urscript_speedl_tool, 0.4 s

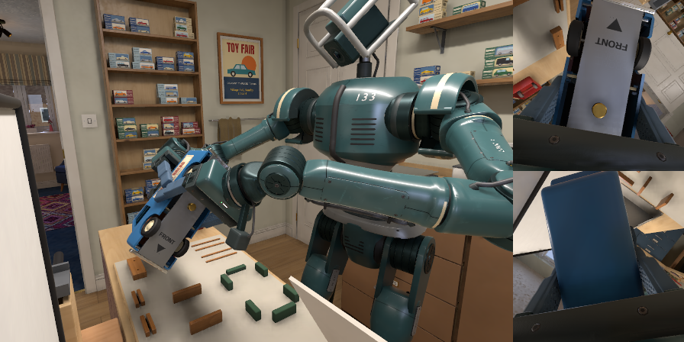R -138 154 516, 33 25 -91, 54 74 40, 78. L -137 170 484, -83 40 40, -54 -74 -39, 78. Base. Camera 390, 0 21 98, 100 2 0

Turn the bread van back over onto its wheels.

speedl(in_tool([-0.001, -0.001, 0.000, 0.00, 0.00, 0.00]), a=5) # right
rq_move(98) # right
speedl(in_tool([0.000, -0.002, 0.001, 0.00, 0.01, 0.00]), a=5) # left
rq_move(98) # left
set_base([0.000, 0.000, 0.000])
